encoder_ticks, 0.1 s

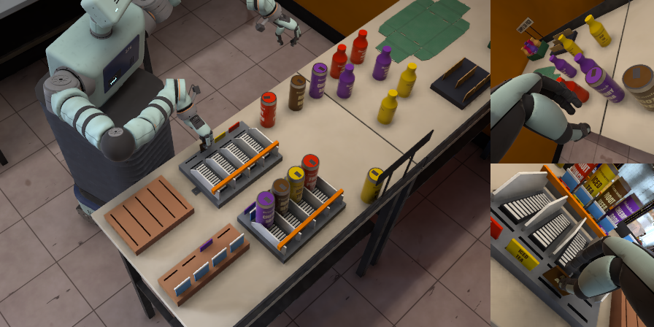R joints 106 45 -86 123 96 -114 156, 474 -53 66, 4 1 -100, 96 -28 3, 0, tips 13 34 104, 19 46 105, 3 45 104. L joints 120 88 -92 108 107 -100 110, 551 342 213, 0 0 -100, -83 -56 0, 23, tips 13 -22 104, 20 -57 105, 5 -57 105. Torso joints 177. Base. Camera 1129 -915 1511, -29 49 -82, 86 51 0
3252,2565,1072,3445,3143,749,3825,0,13,34,104,19,46,105,3,45,104,3410,3046,1006,3276,3271,905,3304,23,13,-22,104,20,-57,105,5,-57,105,177,0,0,2048

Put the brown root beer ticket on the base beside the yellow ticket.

3249,2566,1074,3444,3141,752,3819,0,13,44,100,18,40,102,4,41,101,3409,3046,1006,3276,3271,905,3304,23,12,-21,104,20,-57,105,5,-57,105,177,0,0,2048
